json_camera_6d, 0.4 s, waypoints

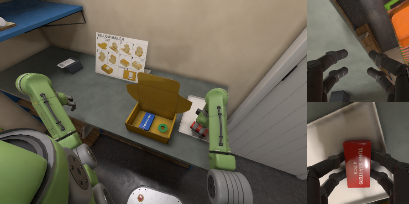R 257 147 706, 0 64 76, -66 58 -49, 38, tips 19 -27 146, 18 27 146, -18 27 146, -18 -26 146. L -462 37 667, -21 38 90, -81 45 -38, 36, tips 18 26 146, 18 -26 146, -18 -26 146, -18 26 147. Base. Head 14 50. Camera 1457, 0 -64 -77
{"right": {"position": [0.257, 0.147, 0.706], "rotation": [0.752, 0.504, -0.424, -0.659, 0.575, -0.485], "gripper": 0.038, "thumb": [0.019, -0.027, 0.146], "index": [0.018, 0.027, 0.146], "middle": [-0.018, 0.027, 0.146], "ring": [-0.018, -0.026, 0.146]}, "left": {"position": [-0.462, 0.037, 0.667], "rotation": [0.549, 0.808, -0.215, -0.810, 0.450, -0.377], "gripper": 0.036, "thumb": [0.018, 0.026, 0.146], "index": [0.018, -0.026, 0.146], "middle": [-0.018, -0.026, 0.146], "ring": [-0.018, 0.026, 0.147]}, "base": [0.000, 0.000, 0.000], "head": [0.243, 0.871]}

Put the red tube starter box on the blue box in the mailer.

{"right": {"position": [0.253, 0.125, 0.672], "rotation": [0.767, 0.497, -0.407, -0.642, 0.609, -0.466], "gripper": 0.023, "thumb": [0.019, -0.011, 0.141], "index": [0.018, 0.002, 0.138], "middle": [-0.018, 0.003, 0.138], "ring": [-0.018, -0.001, 0.138]}, "left": {"position": [-0.462, 0.037, 0.667], "rotation": [0.549, 0.807, -0.215, -0.810, 0.450, -0.376], "gripper": 0.036, "thumb": [0.018, 0.026, 0.146], "index": [0.018, -0.026, 0.146], "middle": [-0.018, -0.026, 0.146], "ring": [-0.018, 0.026, 0.146]}, "base": [0.000, 0.000, 0.000], "head": [0.241, 0.870]}
